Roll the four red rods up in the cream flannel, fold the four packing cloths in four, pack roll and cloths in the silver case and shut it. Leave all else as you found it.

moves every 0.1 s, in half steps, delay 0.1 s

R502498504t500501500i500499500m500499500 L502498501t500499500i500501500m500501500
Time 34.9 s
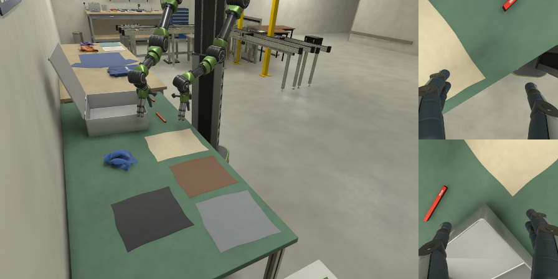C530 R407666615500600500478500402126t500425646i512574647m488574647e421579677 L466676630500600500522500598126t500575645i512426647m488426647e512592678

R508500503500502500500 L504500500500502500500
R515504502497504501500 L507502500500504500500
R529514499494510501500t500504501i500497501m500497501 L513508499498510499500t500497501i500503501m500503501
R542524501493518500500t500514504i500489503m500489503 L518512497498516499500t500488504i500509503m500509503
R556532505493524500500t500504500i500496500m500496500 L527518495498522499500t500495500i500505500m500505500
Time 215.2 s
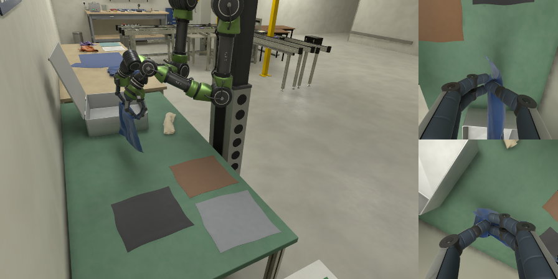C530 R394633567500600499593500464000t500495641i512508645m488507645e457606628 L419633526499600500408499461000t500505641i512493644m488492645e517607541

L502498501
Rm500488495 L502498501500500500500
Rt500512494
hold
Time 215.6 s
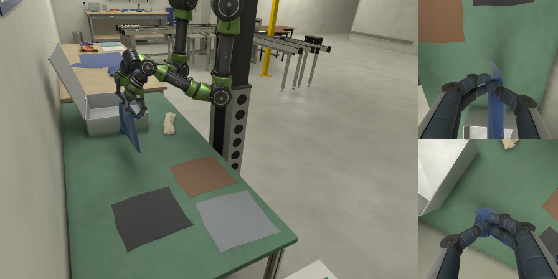C530 R394632567500600500593500463000t500495641i512508645m488507645e457606627 L419632526500600500408500462000t500505641i512493644m488492645e516607541

hold
Rm500488494
hold
L502500501
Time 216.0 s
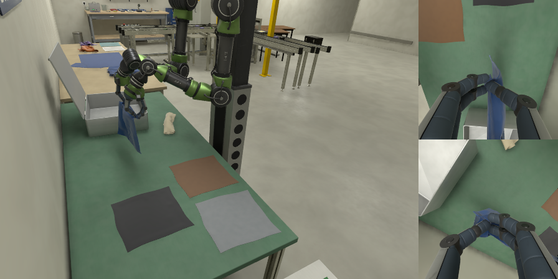C530 R394632567500600500593500463000t500495641i512508645m488507645e457606627 L419632526500600500408500462000t500505641i512493644m488492645e516607541

hold
hold
hold
hold
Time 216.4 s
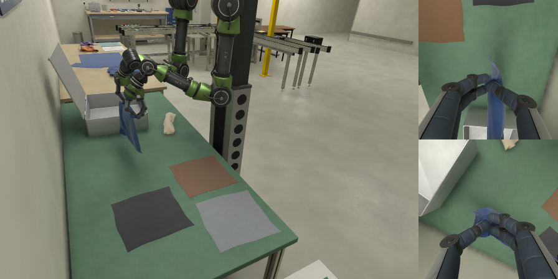C530 R394632567500600500593500463000t500495641i512508645m488507645e457606627 L419632526500600500408500462000t500505641i512493644m488492645e516607541

hold
hold
hold
hold
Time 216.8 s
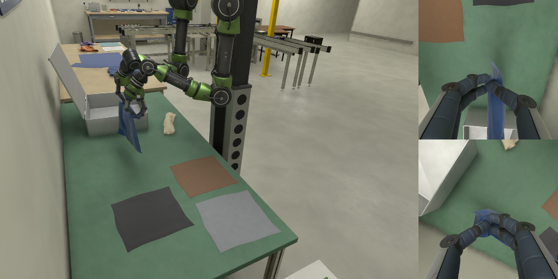C530 R394632567500600500593500463000t500495641i512508645m488507645e457606627 L419632526500600500408500462000t500505641i512493644m488492645e516607541

hold
hold
hold
hold
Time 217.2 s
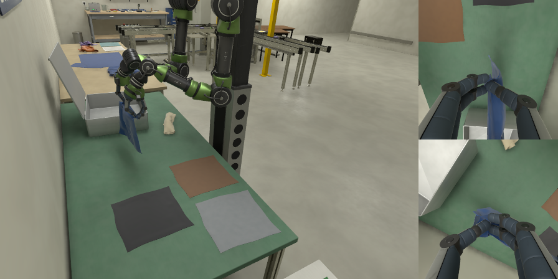C530 R394632567500600500593500463000t500495641i512508645m488507645e457606627 L419632526500600500408500462000t500505641i512493644m488492645e516607541

hold
hold
hold
hold
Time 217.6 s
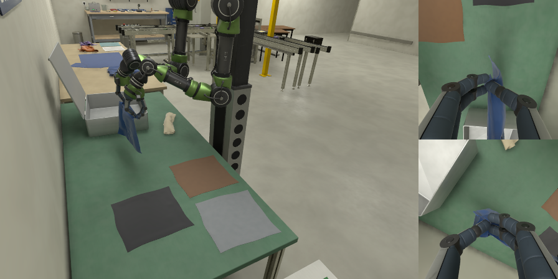C530 R394632567500600500593500463000t500495641i512508645m488507645e457606627 L419632526500600500408500462000t500505641i512493644m488492645e516607541

hold
hold
hold
hold
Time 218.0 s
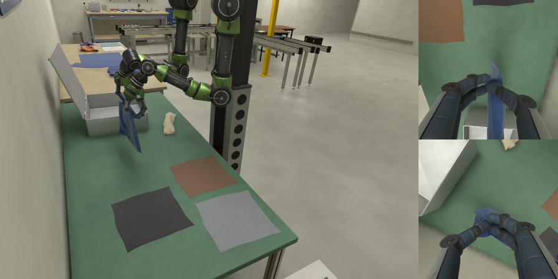C530 R394632567500600500593500463000t500495641i512508645m488507645e457606627 L419632526500600500408500462000t500505641i512493644m488492645e516607541

hold
hold
hold
hold
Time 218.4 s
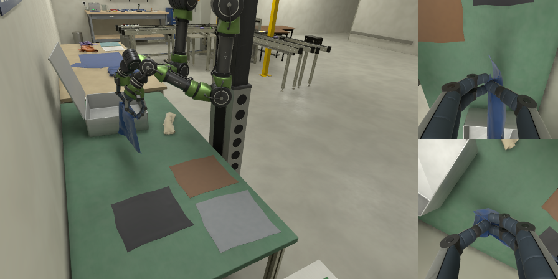C530 R394632567500600500593500463000t500495641i512508645m488507645e457606627 L419632526500600500408500462000t500505641i512493644m488492645e516607541

hold
hold
hold
hold
